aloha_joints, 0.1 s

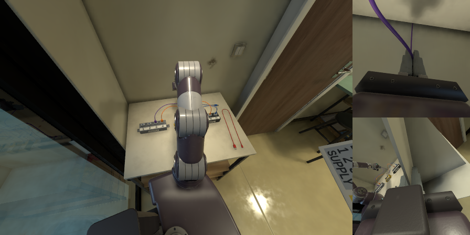R joints 41 18 27 86 -109 -93 77, 468 -264 334, 43 87 -22, 72 -48 -49, 7. L joints 72 32 23 83 105 -4 -102, 231 755 150, 15 65 -75, -97 23 1, 6. Torso joints 712. Base. Head 70 52. Camera -32 72 741, 21 58 -79, 94 -34 0
[1.254, 0.556, 0.401, 1.441, 1.835, -0.066, -1.781, 0.07, 0.719, 0.315, 0.464, 1.506, -1.909, -1.617, 1.349, 0.08, 0.712, 0.000, 0.000, 0.000, 1.221, 0.907]

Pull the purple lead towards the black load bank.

[1.270, 0.541, 0.303, 1.533, 1.796, 0.007, -1.811, 0.00, 0.721, 0.317, 0.467, 1.507, -1.899, -1.626, 1.339, 0.00, 0.712, 0.000, 0.000, 0.000, 1.219, 0.908]
